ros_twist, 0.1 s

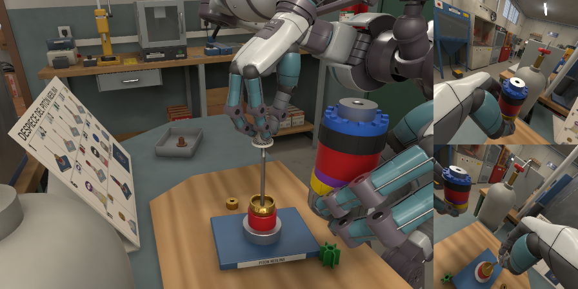R 698 157 240, 0 0 -100, 100 7 0, 5, tips 22 44 153, 34 64 154, 8 73 154. L 735 363 244, 46 -58 -67, -78 -62 0, 50, tips 22 -22 153, 33 -92 155, 9 -93 155. Camera 959 557 427, -37 -83 -41, -91 42 -4

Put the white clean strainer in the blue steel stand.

right_twist: {linear: {x: -0.004, y: 0.009, z: -0.021}, angular: {x: 0.00, y: 0.00, z: 0.00}}
right_gripper: {position: 0.000}
right_thumb: {thumb_x: 0.000, thumb_y: 0.000, thumb_z: 0.000}
right_index: {index_x: 0.000, index_y: 0.000, index_z: 0.000}
right_middle: {middle_x: 0.000, middle_y: 0.000, middle_z: 0.000}
left_twist: {linear: {x: 0.000, y: -0.002, z: 0.000}, angular: {x: 0.00, y: 0.00, z: 0.00}}
left_gripper: {position: 0.035}
left_thumb: {thumb_x: 0.000, thumb_y: 0.000, thumb_z: 0.000}
left_index: {index_x: 0.000, index_y: 0.000, index_z: 0.000}
left_middle: {middle_x: 0.000, middle_y: 0.000, middle_z: 0.000}
